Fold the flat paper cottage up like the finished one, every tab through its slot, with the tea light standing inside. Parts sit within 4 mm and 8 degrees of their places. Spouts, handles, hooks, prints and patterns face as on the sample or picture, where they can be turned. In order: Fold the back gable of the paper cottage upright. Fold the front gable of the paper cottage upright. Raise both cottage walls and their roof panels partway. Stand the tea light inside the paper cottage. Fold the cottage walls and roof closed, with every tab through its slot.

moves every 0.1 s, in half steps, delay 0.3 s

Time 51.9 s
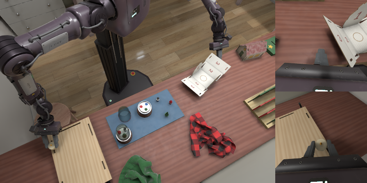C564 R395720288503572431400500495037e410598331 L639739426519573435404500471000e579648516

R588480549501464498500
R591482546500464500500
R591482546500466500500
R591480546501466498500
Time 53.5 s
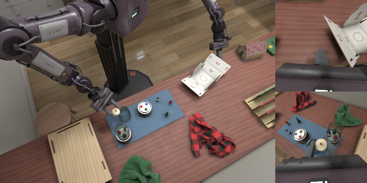C564 R477704326562572468453500411037e415584334 L639739426519573435404500471000e579648516

R592516536500474500500
R592516536502476501500
R592516536502476501500
R589518537500476500500
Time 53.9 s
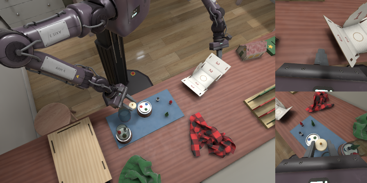C564 R497706334567572481473500404037e414592330 L639739426519573435404500471000e579648516

R589518537500476500500
R591518537500476500500
R591516537500476500500
R590516541500476500500
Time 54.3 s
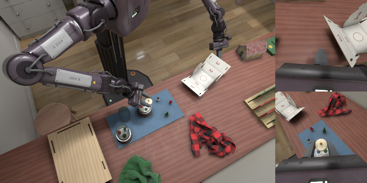C564 R518710341569572494491500400037e415610326 L639739426519573435404500471000e579648516

R587514545500476500500e568592496
R586512549500476500500
R583510552500476500500
R580510555500476500500
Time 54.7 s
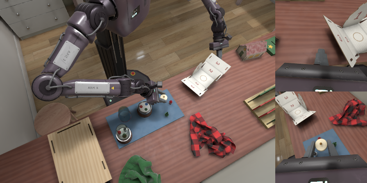C564 R539714349569572507509500400037e424634323 L639739426519573435404500471000e579648516

R580510557500476500500
R581510560500476500500
R582508558500476500500
R580508557500476500500
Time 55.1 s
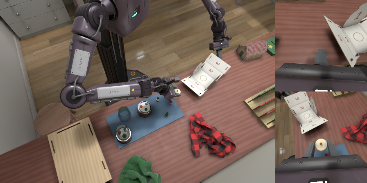C564 R559717360567572519528500404037e441650324 L639739426519573435404500471000e579647517

R578508557500476500500
R578510557501478498500
R573520553501482498500
R565530551500486500500
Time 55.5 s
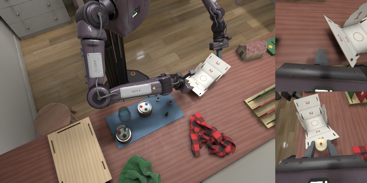C564 R578719372562572531545500411037e463659328 L639739426519573435404500471000e579647517

R555540548500492500500
R547546546500496500500
R541548540
R534546536
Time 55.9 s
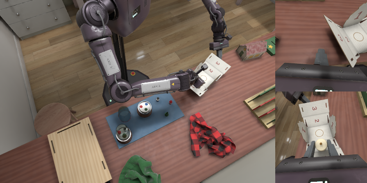C564 R593723382557572540557500418037e483662336 L639739426519573435404500471000e579647517

R526540528
R518530519
R511518511
R504510507
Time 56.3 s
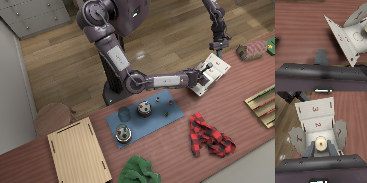C564 R605735393556572541559501419037e495664346 L639739426519573435404500471000e579647517

hold
hold
hold
hold
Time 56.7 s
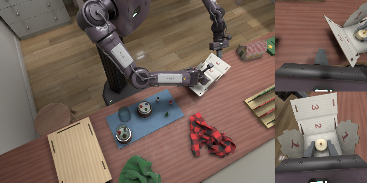C564 R608740396556572541559501419037e500665351 L639739426519573435404500471000e579647517

R496498499
R494498498
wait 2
R496498499
hold
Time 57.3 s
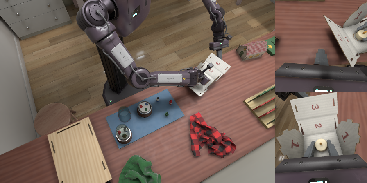C564 R608740396556572541559500419037e500665351 L639739426519573435404500471000e579647517

hold
R500500500
R501504502
R501504502
R498502501501500498517
hold
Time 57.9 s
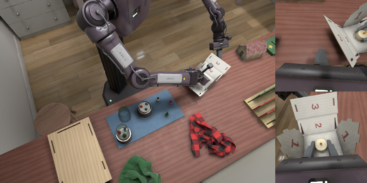C564 R608741396556572541559500419037e500665351 L639739426519573435404500471000e579647517

hold
hold
hold
hold
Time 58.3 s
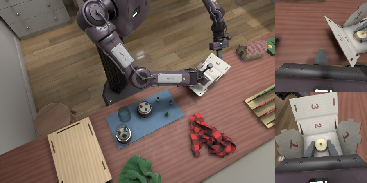C564 R609741397556572541559500419037e500665352 L639739426519573435404500471000e579647517

hold
R493488496
R484476489
R477462479500504500500
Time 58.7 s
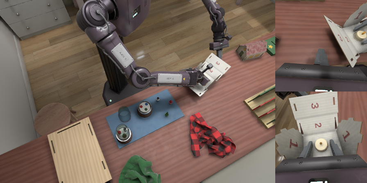C564 R609742397556572541559500419054e500665352 L639739426519573435404500471000e579647517

R469452471501512498460
R461442467501520496460
R456438463501526496460
R455444461499530496500e430510468
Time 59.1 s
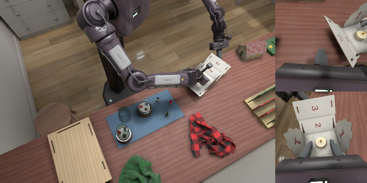C564 R605736393557572540557500418054e496665348 L639739426519573435404500472000e579647517

R451456458500534494500e426512476
R448470457502538492460
R442482455502538492500
R438496454502538494500
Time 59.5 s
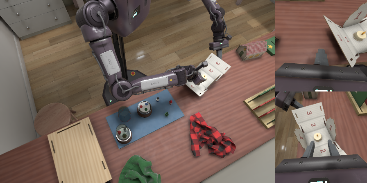C564 R596723385567570527539498408034e481666338 L639739426519573435404500472000e579647517

R436508453500538494500
R441520457500536494500
R447530465500536494500
R460544479500538492500
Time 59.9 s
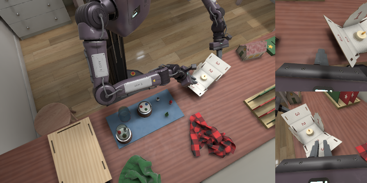C564 R583721375575566507510498401008e463667335 L639739426519573435404500472000e579647517

R471554492500538494500
R484554504500534494500
R495548511500528494500
R501534513501520496500
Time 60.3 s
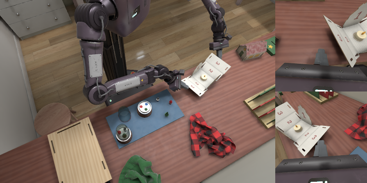C564 R573729369577563485482499402000e453669337 L639739426519573435404500472000e579648517

R503520511501514498500
R500508506
hold
hold
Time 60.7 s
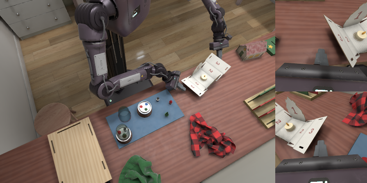C564 R572738371574560472464500407000e458677346 L639739426519573435404500471000e579648517

R517510492500512500500 L472502488500488500500
R535520487500520500500 L450506478500476500500
R531508500501514502500 L454498479500482500500
R517490513504502507500 L474484482
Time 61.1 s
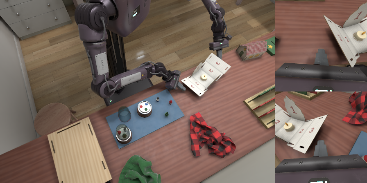C564 R573739372574560469462500408000e459678348 L638739426520573435405500470000e579648517

R511480522508492517500 L478478482
R510472525512486526500 L475474479
R514468531511482528500 L471472476
R519468536510478525500 L470474473
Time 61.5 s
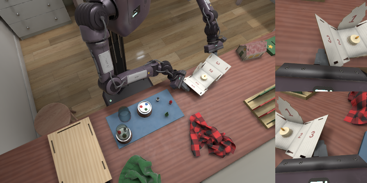C564 R579740373569564466455500411000e466680353 L630738422527573437408500461000e576648520

R522472539507472521500 L470478473
R525476538505468514500 L470480475498502499500
R524482527501468496500e504508524 L475484477496516499500
R520488518501468482500e490500497 L481490480494530498500
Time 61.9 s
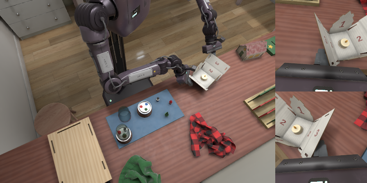C564 R583734380559579480469500405000e467682355 L624733416526573437408500461000e576647521

R519492514501470475500e488494482 L484492481492536498500
R523490513501472473500 L484494481490536499500
R522494512501472473500 L486494484490538499500
R520496512501472475500 L487496486492538500500
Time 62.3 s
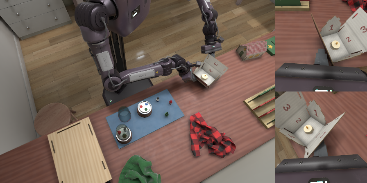C564 R589730385565576496492501400000e467683359 L620730412517571432403499475000e577646520

R518500511500482484500 L486496482492536500500
R517500513 L483498479492536500500
R513500514 L481500480492536500500
R508500508 L489500489492530500500
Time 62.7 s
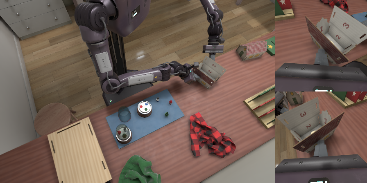C564 R594730387577563510513500401000e466681355 L618730409497566425400499503000e579647516

R504500507 L488498491496518501500
R504500509500498500500 L486498490
hold
L486498490
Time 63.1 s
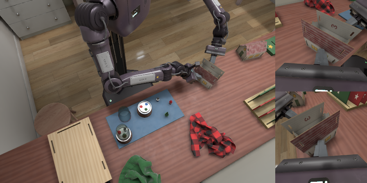C564 R597729389578562511513500401000e468681356 L616730406480562424403500526000e583648508

hold
hold
R497490495500494500500 L499490498498496501500
R495478482500488500500 L507478504498492501500
R501462480 L508462500500492500500
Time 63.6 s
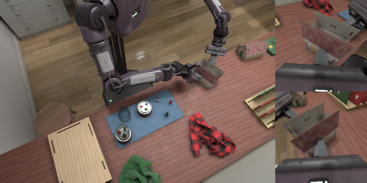C564 R597729389578562511514500401000e468681356 L616730406479562424404500526000e584648507

R507454489 L505452491
R518462503 L495462480
R526480511 L487482473
R526498518e530504521 L479498471
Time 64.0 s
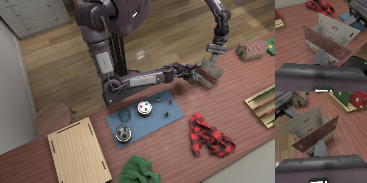C564 R597725386577562515519499402000e468680352 L617725406482561423403500523000e583646510

R521508520 L478508475
R514510518 L480510482
R507508512 L483508487
R504504509 L484506489
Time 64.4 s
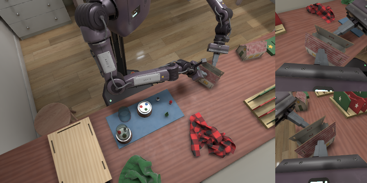C564 R602721388577562515519499402000e473679354 L616721401483562423402500522000e584646509

R506502510 L482506489
hold
hold
R500496506 L488498492
